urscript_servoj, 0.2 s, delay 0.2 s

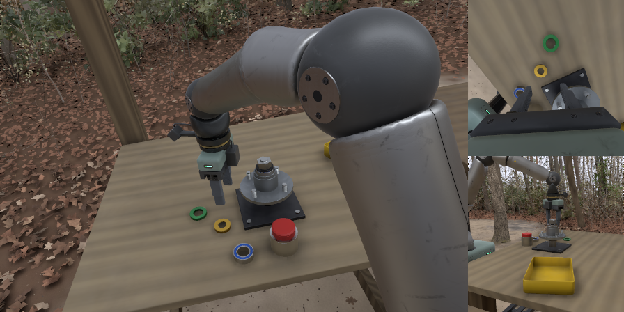R joints -23 23 0 92 0 65 133, 526 202 109, 1 0 -100, 94 -35 1, 58. Torso joints 403. Base. Camera -8 187 539, 84 -3 -54, -12 -98 -13
servoj([-0.3928, 0.3971, 0.0002, 1.6080, 0.0003, 1.1291, 2.3175])
rq_move(121)
set_torso([0.403])
set_base([0.000, 0.000, 0.0000])

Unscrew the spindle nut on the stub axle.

servoj([-0.3015, 0.3713, -0.0489, 1.4835, 0.0184, 1.2860, 2.2534])
rq_move(148)
